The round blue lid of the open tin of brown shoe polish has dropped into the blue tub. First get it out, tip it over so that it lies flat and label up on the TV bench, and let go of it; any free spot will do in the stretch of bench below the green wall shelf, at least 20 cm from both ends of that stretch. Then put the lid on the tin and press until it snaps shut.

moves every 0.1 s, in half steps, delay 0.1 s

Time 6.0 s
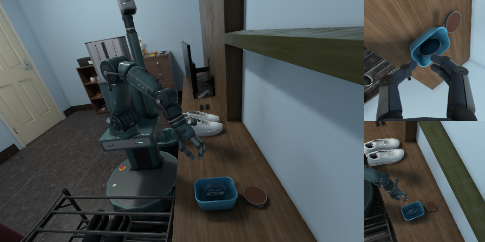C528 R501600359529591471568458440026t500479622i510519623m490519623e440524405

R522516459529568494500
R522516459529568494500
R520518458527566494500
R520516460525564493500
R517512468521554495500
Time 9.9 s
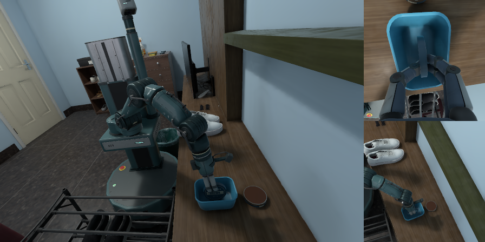C528 R510617345517598485496486401000t500495622i510507623m490507623e459541389

R505434509496498499500
R515440520488496500500
R527456536480492501500
R543476554469488504500
R555492566461486505500
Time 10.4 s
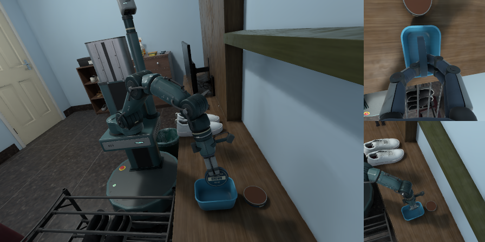C528 R515603350517595475500474403000t500495622i510507623m490507623e460535399

R559504571459486504500
R555514568459486504500
R550526563461486503500
R547536557465486501500
R543544552467488502500
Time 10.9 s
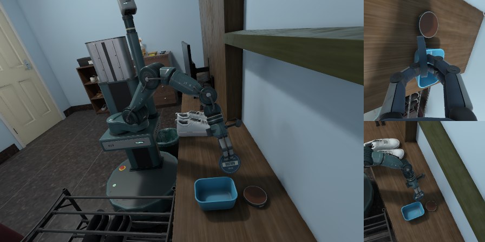C528 R530607367519581445514442420000t500495622i510507623m490507623e471536417

R540546548469490502500
R533540539476492501500
R524530528482494501500
R512516516490496501500
hold
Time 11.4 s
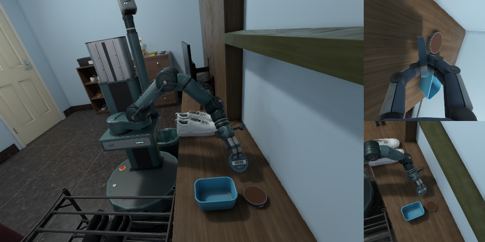C528 R539617378523567430521426436000t500495622i510507623m490507623e481543425

hold
hold
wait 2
R498500498
R496500497
hold
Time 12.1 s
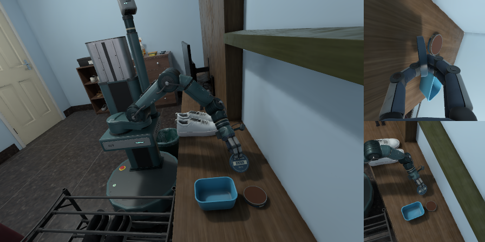C528 R539618378523567429521426436000t500495622i510507623m490507623e481543425

hold
hold
R498506500
R498514498
R496518497
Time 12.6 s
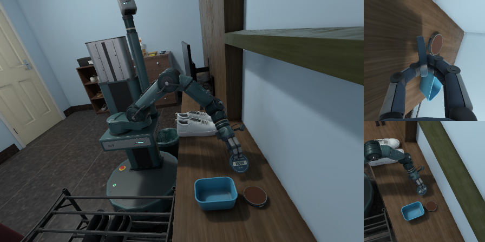C528 R539619377523567429521426436000t500495622i510507623m490507623e481544425

R496520499
R496520499
R498516498t500511494i500489495m500489495
R498510498504500501500t500504499i500496499m500496499
R499508496508500503500t500499500i500501500m500501500
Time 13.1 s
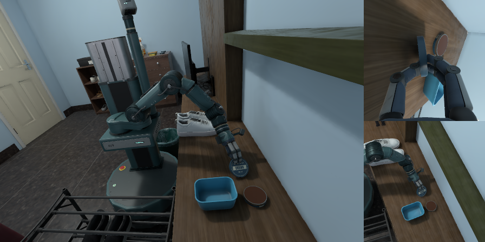C528 R539623377523567430521426436000t500495622i510507623m490507623e482547424

R499512492515500506500t500498500i500502500m500502500
R502514488521500507500t500501500i500499500m500499500
R502512488525500508500t500500499i500500499m500500499
R500510488529500508500t500497500i500503500m500503500
R501508490533500511500t500485499i500513499m500513499
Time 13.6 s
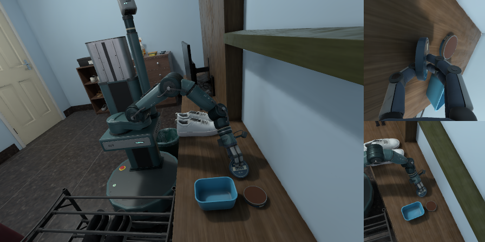C528 R539627375519580442525439425002t500493622i510510623m490509623e482548419

R501508492535500511500t500491500i500506500m500506500
R501506496537500511500t500489500i500509500m500509500
R500504498535498509500t500496500i500504500m500504500
R498492500527498498500t500489500i500511500m500512500
R498480502520498487500t500483500i500518500m500518500
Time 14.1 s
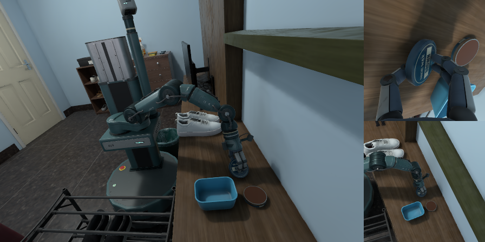C528 R540629374512595471529469409029t500478622i510522623m490522623e482553410

R498468502517498480500t500476500i500524500m500524500
R498466502519498476500t500474500i500527500m500527500
R498470502522498473500t500481500m500519500
R498478500522498469500i500510499m500510499
R498484502525498467500
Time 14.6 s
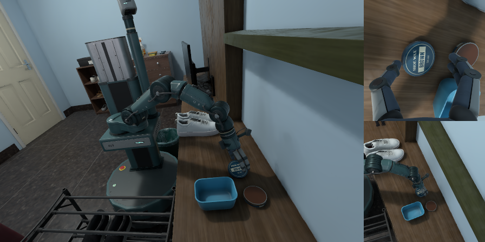C528 R540622374531594487525479406089t500448623i510552624m490552624e473544403

R498488500527498465500
R498492500525498467500
R496494499520498472500
R498496500512498484500
hold
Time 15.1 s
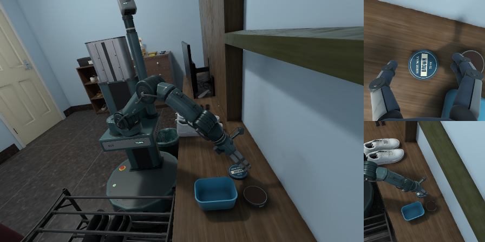C528 R540619374556583506523492403093t500446622i510553623m490553623e464543395

hold
hold
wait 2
R497498504
R499498504
hold
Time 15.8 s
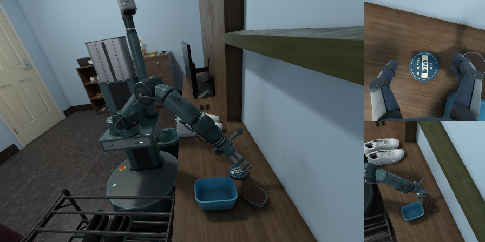C528 R540619375557582508523493403093t500446622i510553623m490554623e464543395

hold
hold
R496512501
R494526499
R494536499
R496540499
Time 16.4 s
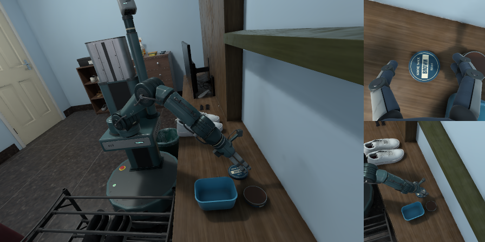C528 R540623374556582508523493403093t500446622i510553623m490554623e465545393

R496540499
R496534499t500505500i500496500m500496500
R498526502t500512500i500488500m500488500
R498520502i500488500m500488500
Rt500508500i500488500m500488500
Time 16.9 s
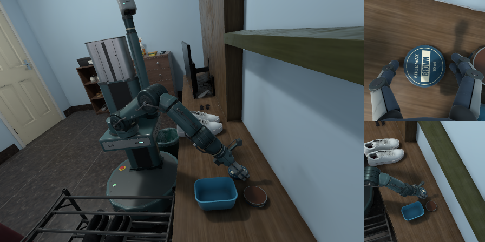C528 R540633374557582508523493403079t500453623i510546623m490546623e467551391

R498502502t500499500i500495500m500501500
Rt500493500i500495500m500501500
Rt500502501i500496500m500493501
Rt500520499i500484498m500479499
Rt500535494i500474495m500470496
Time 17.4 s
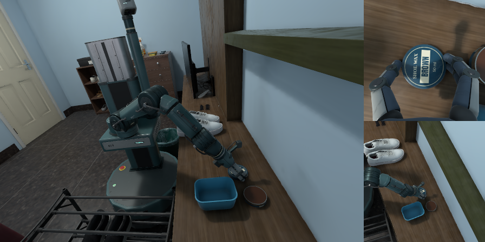C528 R539633374557582508523493403071t500454623i510536623m490543623e467551391

Rt500538493i500476495m500469495
Rt500539491i500473493m500467494
hold
Ri500472493
Rt500537492
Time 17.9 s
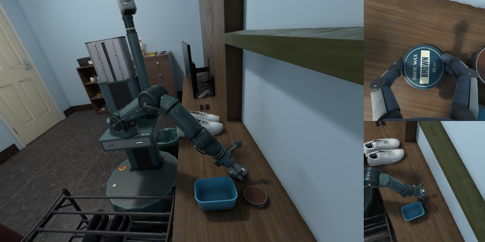C528 R539633374557582508523493403066t500457622i510534623m490542623e467551391

hold
R498498502t500535493i500473494m500468494
R498486500500502500500
R498472498500506500500
R497464494498512500500i500475494
R493462489498520500500t500534494m500469495
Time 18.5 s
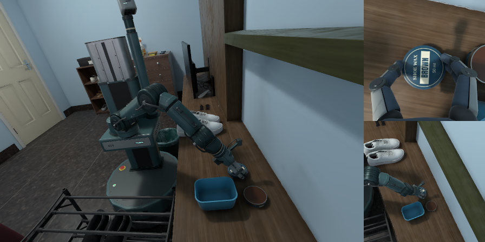C528 R539629373557582505518493402066t500457622i510533624m490542623e466547392

R492468485500528500500t500533494i500476494
R491478479500534500500m500470495
R493486481500532500500t500532494
R494490485498526500500
R495494491498516500500
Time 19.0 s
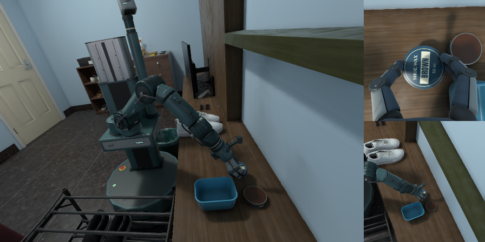C528 R538623368556582489492493401066t500457622i510533624m490542623e465542397

hold
R498498500t500531495i500477494m500471495
hold
R500498500t500530496i500478495m500471496
R504500486500504500500
R508502469500510498500t500528496i500485497
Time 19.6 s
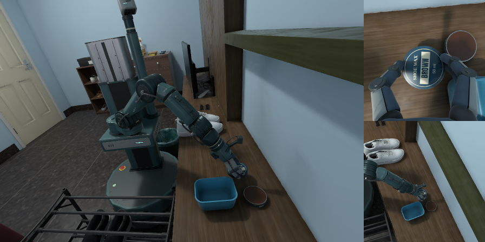C528 R538623367556582487489493401058t500460622i510520621m490544623e466542397

R513502453500516498500t500518498i500501501m500473498
R516502442500520498500t500510500i500509503m500478499
R518502440500522498500t500506500i500512503m500481500
R516502440498520498500t500503500i500511502m500484500
R516504446498518498500t500503500i500509501m500486500
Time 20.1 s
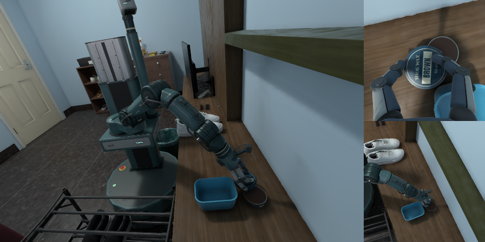C528 R543624351554581478471493404061t500458622i510524623m490544623e471550393

R514506456498516498500t500506500i500504500m500483499
R508506473498512498500t500513500i500498499m500481499
R502506486499506496500t500519499i500493498m500478498
R501508496i500493498
R500510500t500521498i500493499m500475498
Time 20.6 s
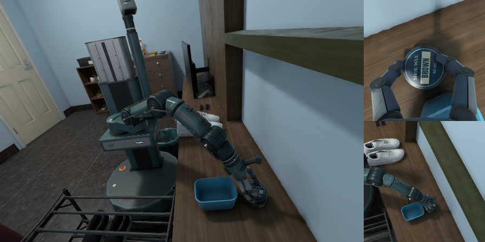C528 R545626343553580473463494407061t500458622i510523622m490543623e473557391

R502506500t500518498i500497500m500478498
R504500501500500502500t500515499i500500501m500479499
R506502501503500508500t500511499i500504501m500481499
R506508499506500517500t500508500i500506501m500483500
R504510499505500519500t500506500i500506501m500485500
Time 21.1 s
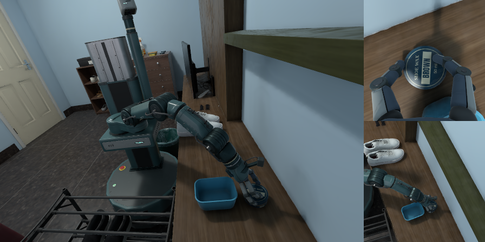C528 R547628343550583474463493407060t500458622i510521622m490544623e476564391

R500510500504500513500t500506500i500505501
R496506501501500506500t500508500i500502500m500483499
Rt500513500i500497499m500480499
R497504504t500515500i500496499m500480499
hold
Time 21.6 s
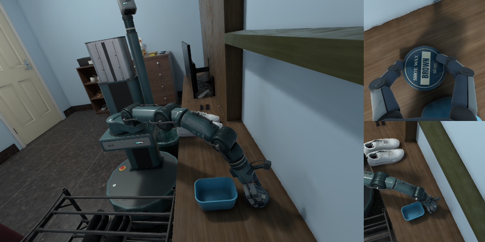C528 R547630343543587476464492407063t500457622i510525622m490543623e477570390

Rt500514500m500482499
R498500502i500498500
R495498503
Rt500513500m500483499
R494498503500500498500i500499500
R495498503495498489500
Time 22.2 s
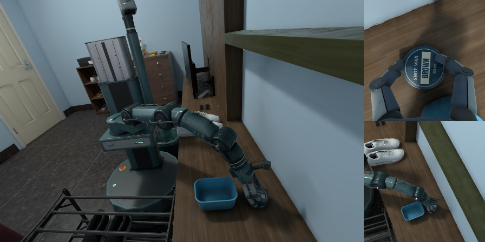C528 R547630343543587476464493407062t500457622i510524622m490543623e477569390

R495500503490498483500t500512500m500483500
R495502503492500487500
R498504502t500511500m500483500
hold
hold
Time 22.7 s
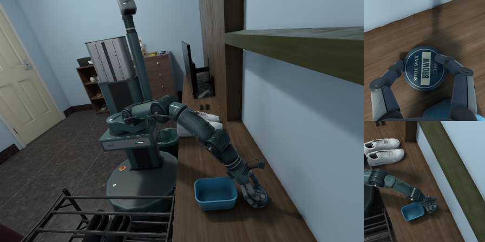C528 R547630343550582473464491407062t500457622i510524622m490544623e475562391

R495510503502500502500
R493518505503500505500
R493526507503500505500
R491532507505500505500
R489538509507500507500t500515499i500497500m500480499
R486544510m500479499
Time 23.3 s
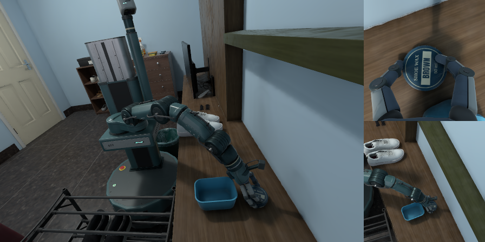C528 R547631343550582472464491407062t500458622i510525621m490544623e476563391

R486546510t500516499
R487542508t500516499i500494501m500477499
R491526505509502505500t500518499i500493501m500475499
R496508501506502501500t500519499
R498492498504502499500
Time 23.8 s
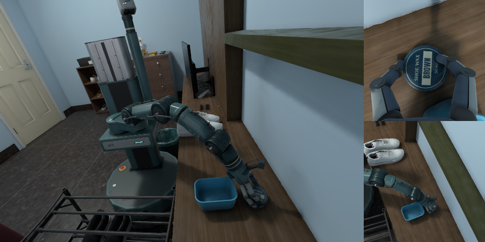C528 R547631344549582472464490407062t500459622i510525621m490545622e476563392

R498478498t500518499
R494468499503500496500t500517499i500497500m500476499
R487468504t500509500i500504501m500481500
R479478507t500506500i500508501m500483500
R475488509t500506500m500484500
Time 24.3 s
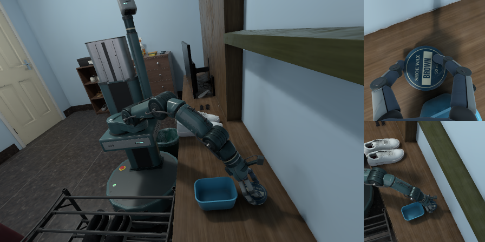C528 R544626344551582473463492407061t500459622i510523622m490545623e473556392

R481494507t500508500i500503500m500483500
Rt500513500i500497500m500481500
Rt500519499i500492499m500477499
Rt500521498i500492498m500476498
Rt500519498i500495499
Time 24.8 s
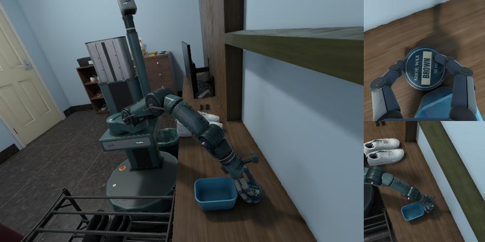C528 R542625344551582473463492407059t500459622i510520621m490545623e472554392

Rt500516499i500499500m500477499
Rt500513499i500503501m500479499
R504504501t500509499i500505501m500482499
R519518497t500507500i500506501m500483500
R527526496
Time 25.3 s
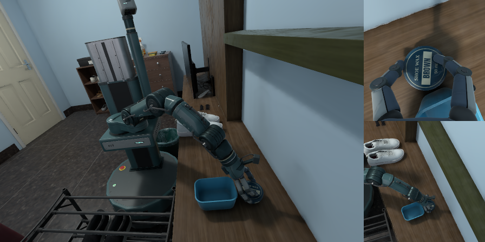C528 R544627344550582473463492407061t500458622i510523622m490545623e474557392

R521524497497500495500m500484500
R512516500495500489500t500505500i500501500m500491500
R504506503494500487500t500501500i500499500m500499500
R496502501493500489500t500499500i500499500m500502500
R496500501495500491500t500498500i500501500m500503500
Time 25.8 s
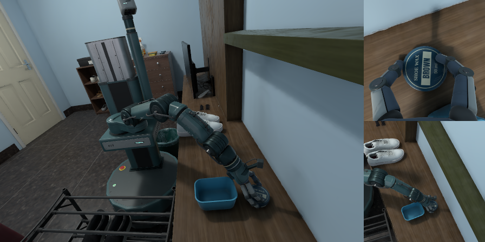C528 R548631344556577470463491408064t500457622i510525622m490546623e475560391

R496496501497500494500t500497500i500504500m500503500
R496494501t500494500i500511500m500506500
R496486499t500487500i500527501m500513500
R498472502t500491500m500510500
R495452503i500517500m500503500
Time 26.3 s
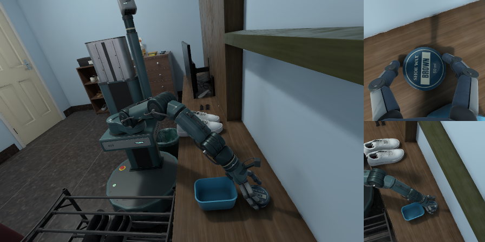C528 R548628343559575469463491408093t500445622i510547624m490558623e473557391

R491432505m500496500
R487418506
R483408510m500497500
R482410512t500501500e484456530
R483422510t500501500
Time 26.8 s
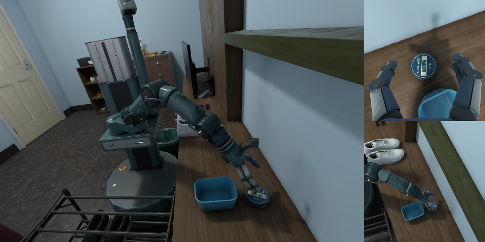C528 R544607345559575469462491408094t500445622i510553624m490554623e468544397

R489446509
R494474503
hold
hold
hold
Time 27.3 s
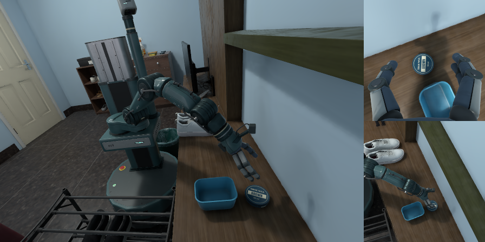C528 R543600346558575469463491408093t500446622i510553624m490554623e467541399

hold
hold
hold
hold
hold
